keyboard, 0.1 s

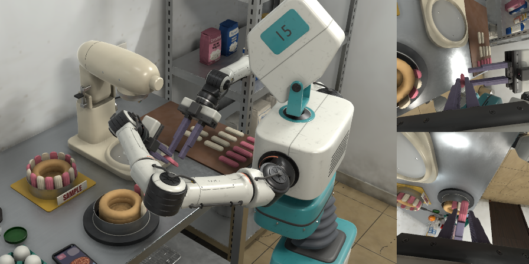R -31 1037 1513, -47 68 -57, 78 2 -62, 32. L -64 1028 1473, 42 75 51, 47 -67 58, 12. Camera 1204, 2 54 84, 100 -3 0

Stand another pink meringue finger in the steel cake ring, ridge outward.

R> d12 f2 w20 i4 q3 j1 L> a2 s5 e2 j3 x1
